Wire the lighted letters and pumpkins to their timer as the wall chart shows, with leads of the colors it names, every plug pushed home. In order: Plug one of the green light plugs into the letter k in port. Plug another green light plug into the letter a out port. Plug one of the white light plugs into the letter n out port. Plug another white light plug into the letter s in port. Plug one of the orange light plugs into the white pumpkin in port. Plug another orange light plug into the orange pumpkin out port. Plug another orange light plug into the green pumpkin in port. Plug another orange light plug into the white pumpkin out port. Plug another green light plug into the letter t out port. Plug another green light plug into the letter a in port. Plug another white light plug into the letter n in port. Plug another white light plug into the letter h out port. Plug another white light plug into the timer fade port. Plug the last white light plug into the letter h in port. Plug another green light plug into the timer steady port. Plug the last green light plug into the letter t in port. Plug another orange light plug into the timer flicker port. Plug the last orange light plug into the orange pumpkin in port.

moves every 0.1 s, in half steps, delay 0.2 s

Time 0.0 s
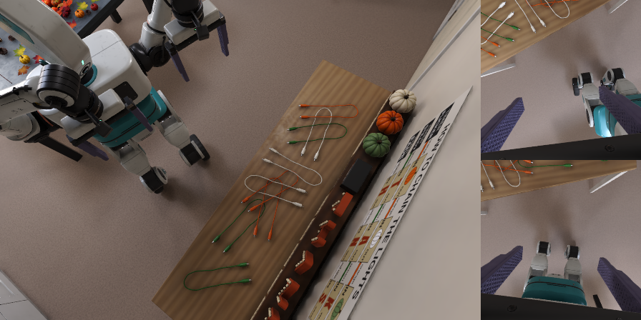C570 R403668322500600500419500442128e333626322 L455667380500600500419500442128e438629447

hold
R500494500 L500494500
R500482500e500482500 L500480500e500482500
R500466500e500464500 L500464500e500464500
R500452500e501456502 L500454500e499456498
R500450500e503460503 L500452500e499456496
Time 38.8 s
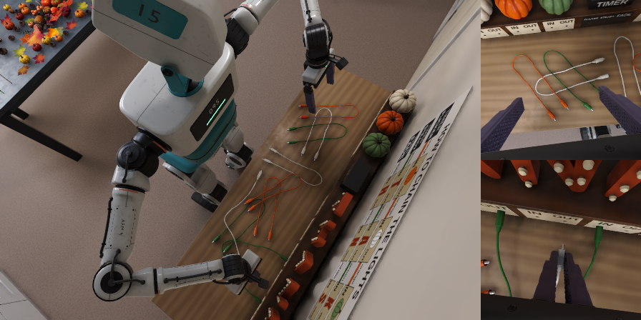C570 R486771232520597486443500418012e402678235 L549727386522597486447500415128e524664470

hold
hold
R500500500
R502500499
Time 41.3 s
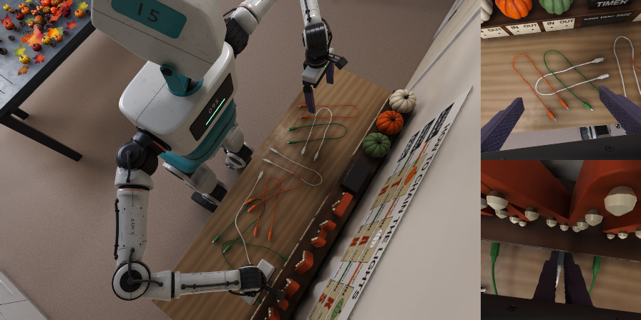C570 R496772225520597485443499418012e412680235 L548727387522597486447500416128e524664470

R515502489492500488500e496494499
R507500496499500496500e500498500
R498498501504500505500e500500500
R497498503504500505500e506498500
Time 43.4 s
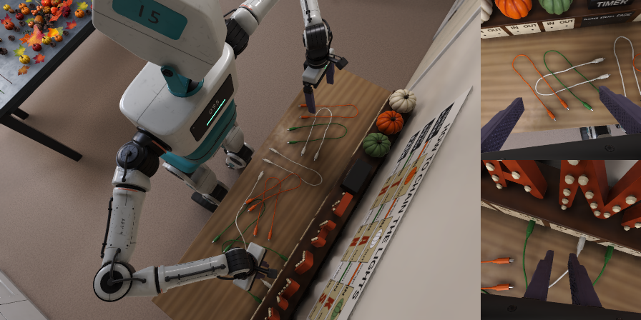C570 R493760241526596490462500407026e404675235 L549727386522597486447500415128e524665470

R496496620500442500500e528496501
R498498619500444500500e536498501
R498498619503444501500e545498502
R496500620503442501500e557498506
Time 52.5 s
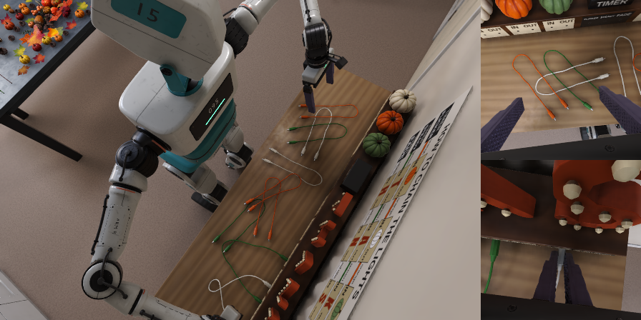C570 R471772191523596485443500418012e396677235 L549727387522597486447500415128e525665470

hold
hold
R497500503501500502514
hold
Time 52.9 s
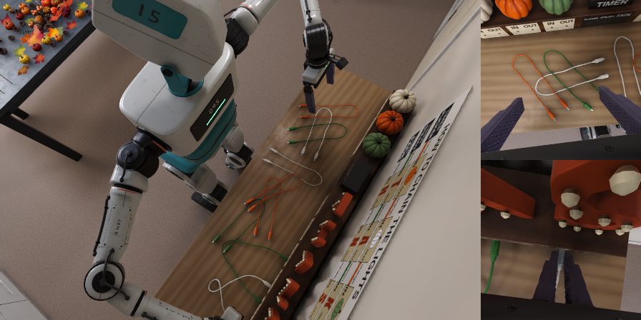C570 R471772191522596485443500418012e396677235 L549727386522597486447500415128e525665470

R497500503
hold
hold
hold
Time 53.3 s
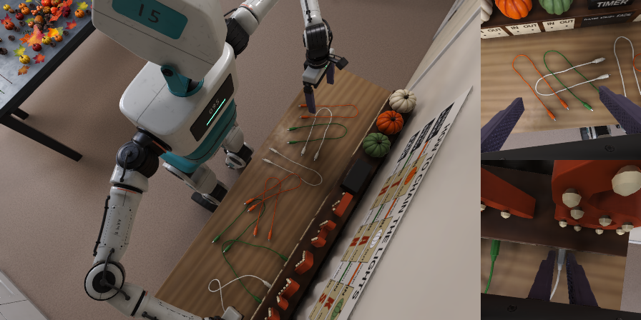C570 R471772191521597485443500418026e397677235 L549727386522597486447500415128e525665470

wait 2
R497484503 L492504488500508500460
R492464509 L480512473500516500460
R486440526501500502500 L464520451500530500460
R480424547503498503500 L450528428500544500500
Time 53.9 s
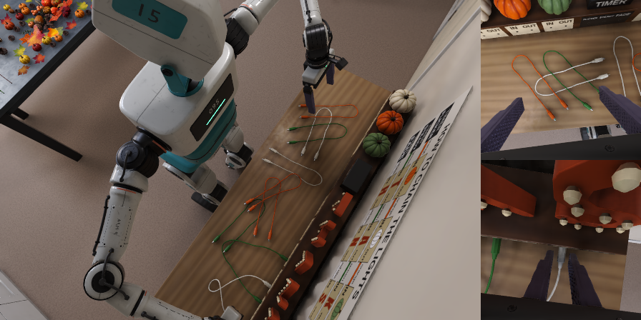C570 R470769192521597485443500418026e394676236 L547728385521597485443500418128e526663469

R479420570504498507500 L442534416500550500500
R479424589507498508500 L438536411498554501460
R478426596508496510500 L438536409498556501460
R478426598508496512500 L438534409498554501460
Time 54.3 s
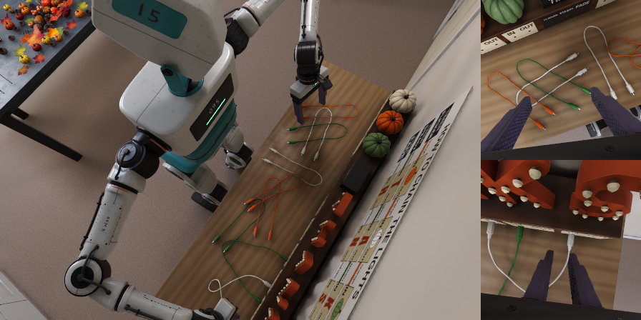C570 R466753204518598487444500417026e383674239 L536734369516597481420501440079e536656453

R478426598508498512500 L437534407498554501475e538486394
R478426596508498510500 L438536409496556501500e529492391
R479430594508496510500 L438536409496556501500
R481436587508496510500 L440534409498554501500
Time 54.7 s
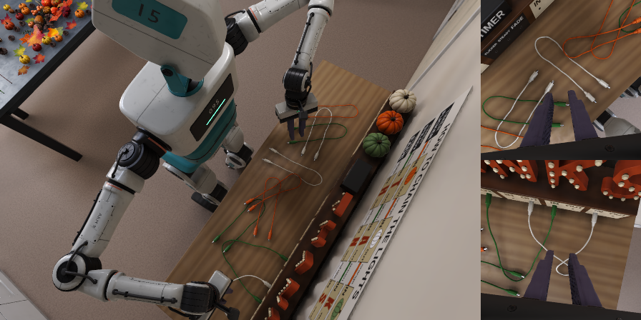C570 R463739223512599492445500416026e380673240 L524741352508597476404501473025e542653435

R486452564507498508500e510480499 L440536409498554501500
R490470539 L439536407498556501500
R496486520503500503500 L437536407498556501500
L438534409498554501500e483532392
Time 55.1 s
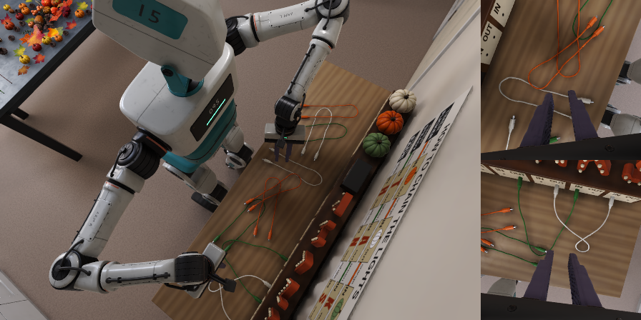C570 R458724241506600496447500415026e380670240 L508750330495597476402500520025e546657403

L440534409497554499500
L440534409497554499500
L443534412498552501500
L448532420498548501500
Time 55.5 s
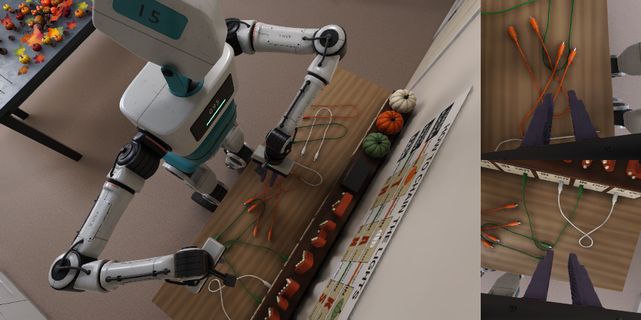C570 R458724242505600497447500415026e381670240 L494758310485597480418500558025e540666380

L461524441498534501500e466536442
L476514462497522499500e475516464
L492506482
hold
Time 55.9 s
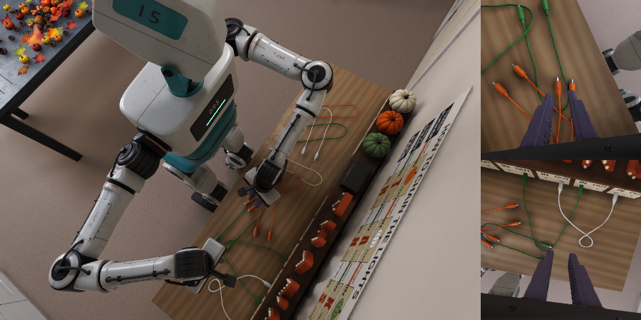C570 R458724242505600497447500415026e381670240 L484764296479597485440499580025e533674366

L502500499498500501500
hold
hold
L501512497500498500500
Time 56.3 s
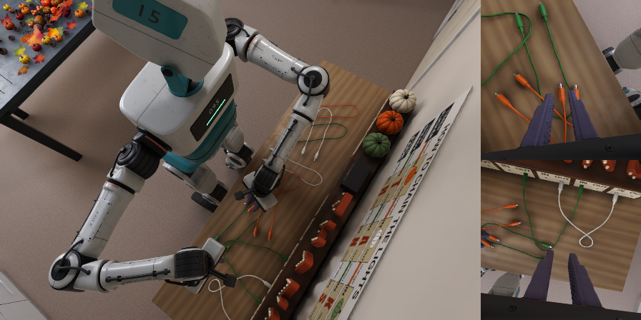C570 R458724243505600497447500415026e381670240 L483765295479597485442500582025e532674366

L503526495500496500500
L503542495500496500500
L503550495500496500500
L501544497
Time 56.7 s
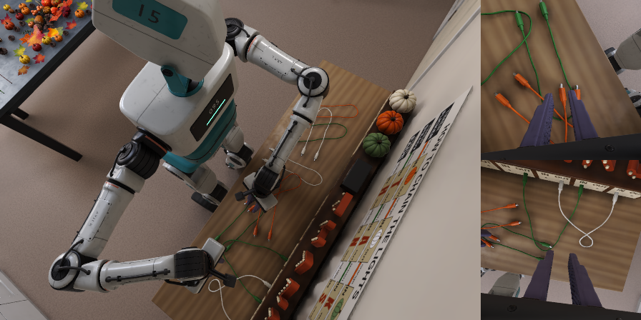C570 R458724242505600497447500415026e381670240 L483769294479597485441500581025e532678365

L500530500
L500514500
hold
L500500500
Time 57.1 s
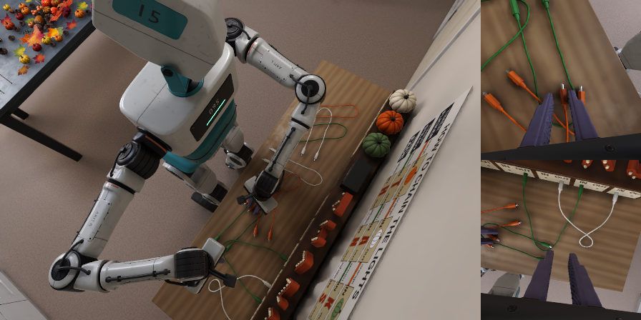C570 R458724242505600497447500415026e381670240 L483777293479597484440500580025e531682364

hold
L500500500500500500474
hold
hold
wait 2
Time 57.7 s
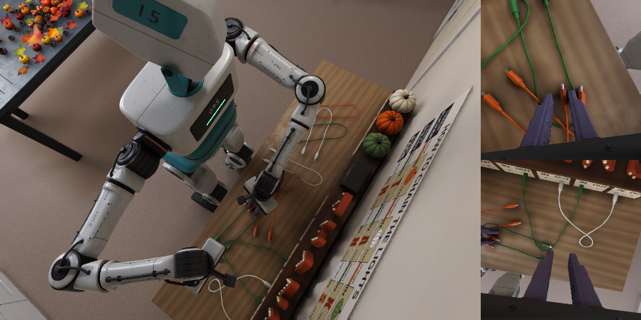C570 R458724242505600497447500415026e381670240 L483777293479597484440500580013e531682364

hold
hold
hold
hold
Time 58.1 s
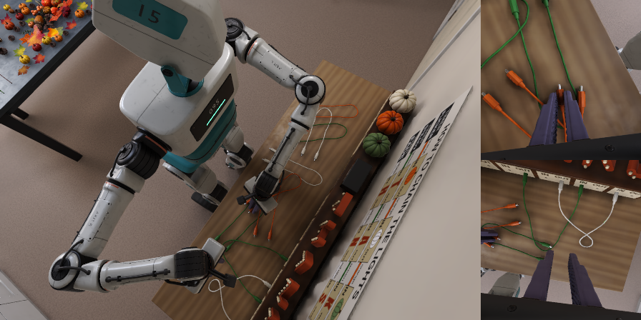C570 R458724242505600497447500415026e381670240 L483777293479597484440500580012e531682364

L502484499
L503462501e506470504
L513430513500494500500e514444516
L523406526502488499500
L533392535502486499500
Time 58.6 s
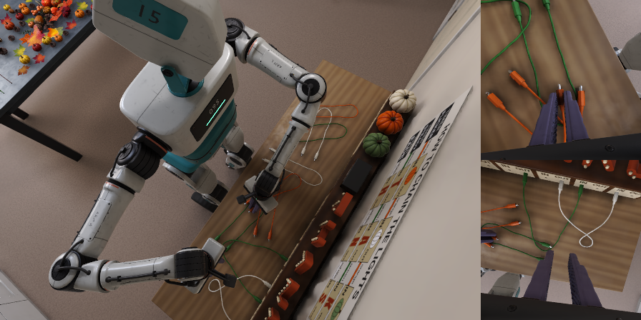C570 R458724242505600497447500415026e381670240 L484773293479597484440500580012e531679365

L537390542501484502500
L540388543501482502500e525432568
L540386543503482501500e516432566
L539386542502482499500e510438568
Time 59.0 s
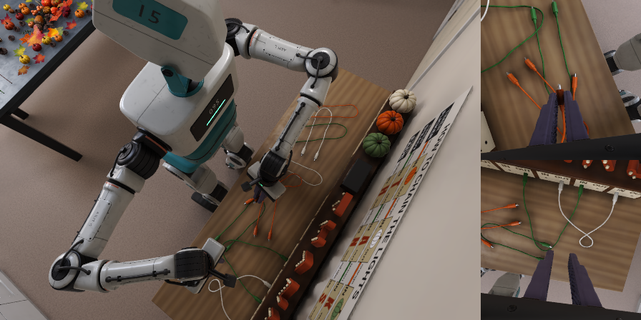C570 R458724242505600497447500415026e381670240 L491751300482597482432501573012e538665376

L540388543502482499500e507446570
L543390547503482501500e503450571
L546394550503480501500e500454574
L551402559501476502500e498462583
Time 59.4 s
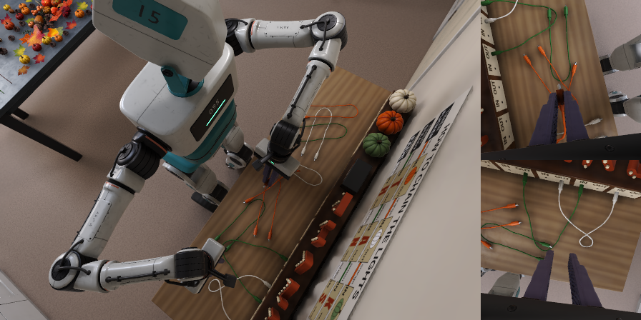C570 R458724242505600497447500415026e381670240 L499726310485597479422501563012e541651391

L557414569501472502500
L565430581502468499500
L571448590502464499500
L572468596503462501500e487502606
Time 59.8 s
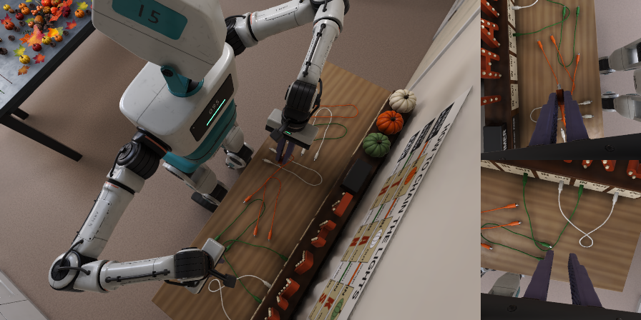C570 R458724242506600497447500415026e381670240 L511704322488596476412500547012e541642410

L574484600503462501500
L576494601502460499500
L576500601502460499500
L577502603503460501500e472534587
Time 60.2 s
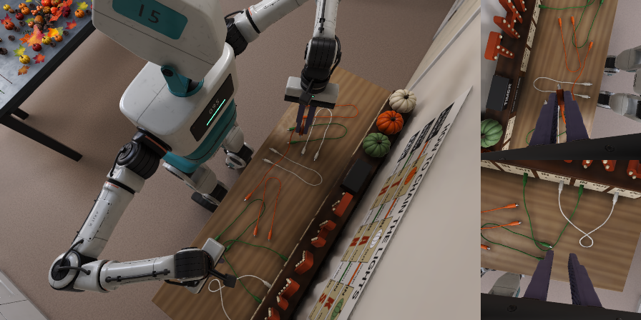C570 R458724242505600497447500415026e381670240 L529696345495596474402500518012e538646439

L577502603502460499500e468534580
L576502601502460499500e469540572
L577502603502460499500e470542561
L577506603502460499500e469540553
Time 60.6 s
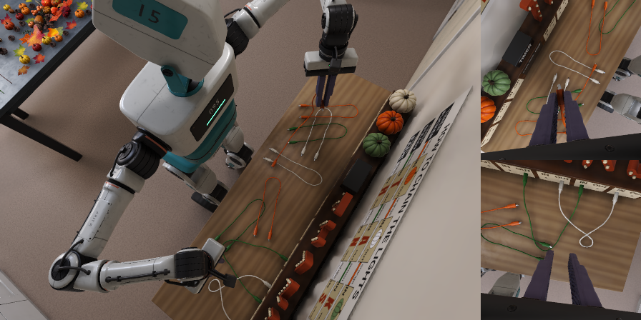C570 R458723242506600497447500415026e381670240 L545696367503596473401500488012e532654458

L578512600502460499500
L581528595502460499500
L581544589503462501500
L579564579504466501500
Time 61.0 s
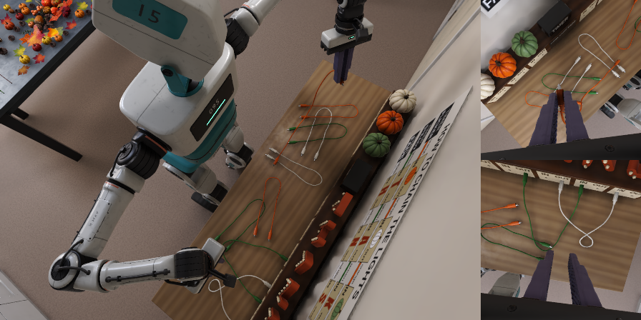C570 R458724243505600497447500415026e381670240 L562697388511596475409500459012e526664469

L577580567504470499500
L571594554501472497500
L566602545501476497500
L564608540501480497500
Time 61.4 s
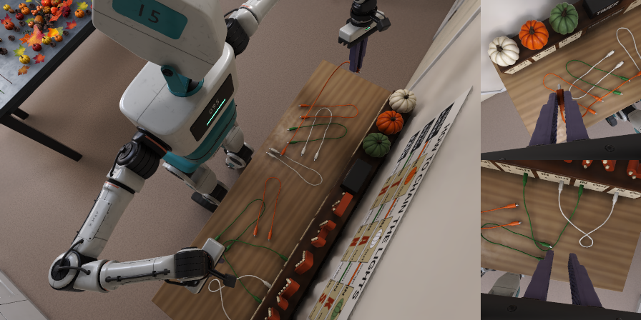C570 R458724242505600497447500415026e381670240 L579712404515597479421499439012e522671473

L564612533499480498500
L561612532500480500500
L561612532502482499500e521500480
L562610528501484497500e530496471
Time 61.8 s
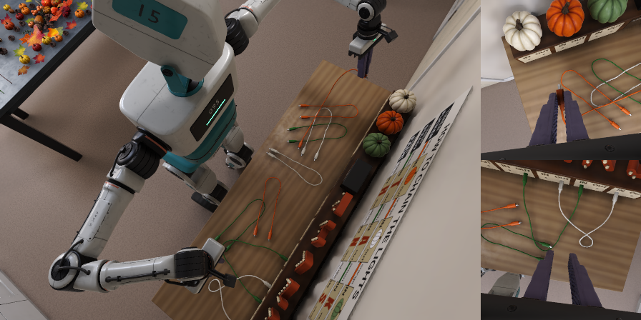C570 R458724242505600497447500415026e381670240 L592735411518597482432499427012e523674472

L560606522501484497500e535498465
L558596508501488497500e543506454
L553586495501492497500e545510447
L542564488e538512451
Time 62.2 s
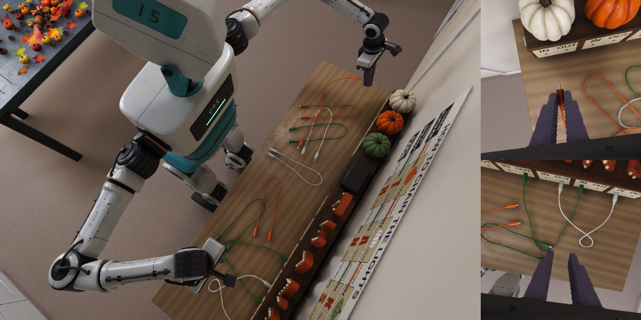C570 R458724242505600497447500415026e381670240 L605758416520597485441499419012e531674464

L530540488e526510464
L515520493
hold
L500502500
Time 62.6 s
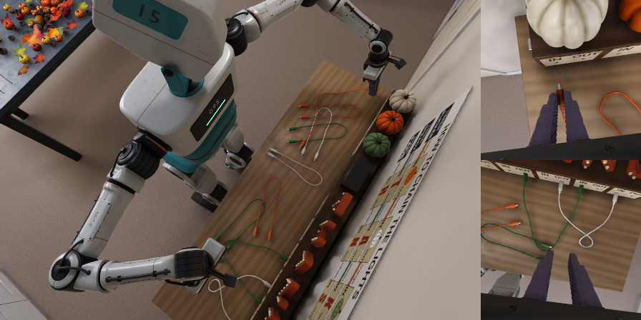C570 R458724242505600497447500415026e381670240 L613770414521597485443500418012e538676456

hold
hold
hold
L511502490497500499500
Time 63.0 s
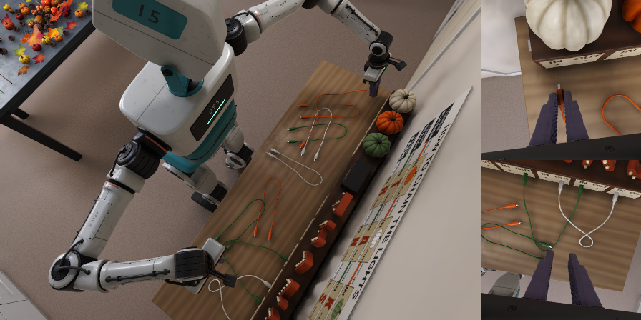C570 R458724242505600497447500415026e381670240 L613770414522597485443500418012e538676456

L523506482497500497500
L528506478
L529502480
L526500483
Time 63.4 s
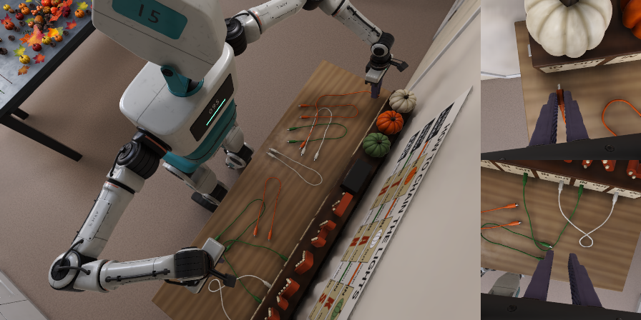C570 R458723243505600497447500415026e381670240 L616771412522596484443500418012e539677454

L521500487
L513500489
L510500492
hold
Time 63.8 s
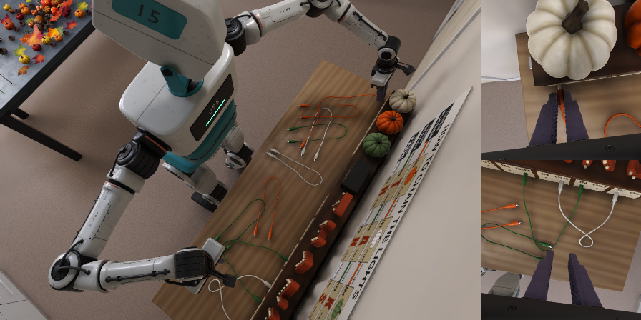C570 R458723243506600497447500415026e381670240 L620771408522596485443500418012e542678447

hold
hold
L517498488500500500500
L524496483501500502500
L524496483499500498500
